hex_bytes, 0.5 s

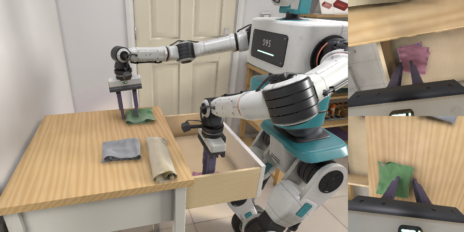R -187 448 999, 7 100 2, -98 7 -20, 47. L 119 550 717, -1 100 3, -22 -4 97, 24. Base. Camera 1270, 0 41 91, 100 0 0

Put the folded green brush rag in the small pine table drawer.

80480785B800800800A1F7CC9416958467EF800C7D800800800
